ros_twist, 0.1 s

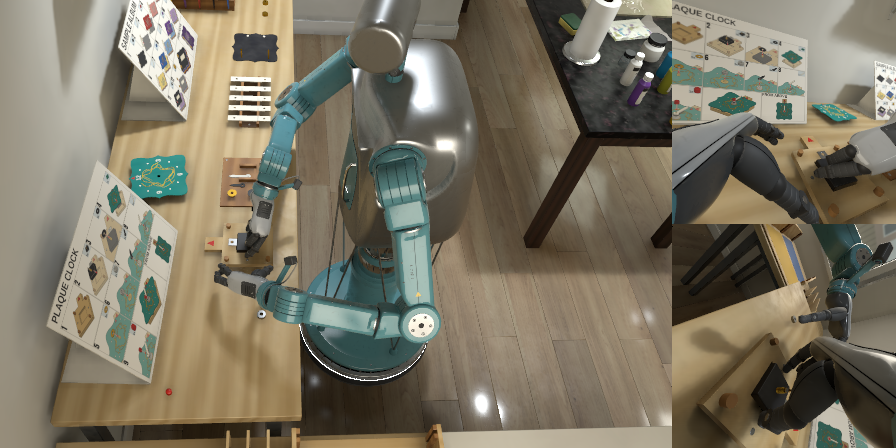R 388 128 28, 41 -1 -91, -1 100 -1, 44, tips 15 7 124, 15 87 125, 6 44 68. L 391 237 62, 1 -79 -62, -100 -1 0, 96, tips 15 12 123, 21 -106 124, 4 -106 125. Base. Camera 313 1066 1333, -9 -60 -79, -100 4 8

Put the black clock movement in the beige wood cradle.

right_twist: {linear: {x: 0.000, y: 0.000, z: 0.000}, angular: {x: 0.00, y: 0.00, z: 0.00}}
right_gripper: {position: 0.042}
right_thumb: {thumb_x: 0.000, thumb_y: 0.000, thumb_z: 0.000}
right_index: {index_x: -0.009, index_y: -0.021, index_z: 0.000}
right_middle: {middle_x: 0.000, middle_y: 0.000, middle_z: 0.000}
left_twist: {linear: {x: 0.000, y: 0.000, z: 0.000}, angular: {x: 0.00, y: 0.00, z: 0.00}}
left_gripper: {position: 0.096}
left_thumb: {thumb_x: 0.000, thumb_y: 0.000, thumb_z: 0.000}
left_index: {index_x: 0.000, index_y: 0.000, index_z: 0.000}
left_middle: {middle_x: 0.000, middle_y: 0.000, middle_z: 0.000}
cmd_vel: {linear: {x: 0.000, y: 0.000}, angular: {z: 0.00}}
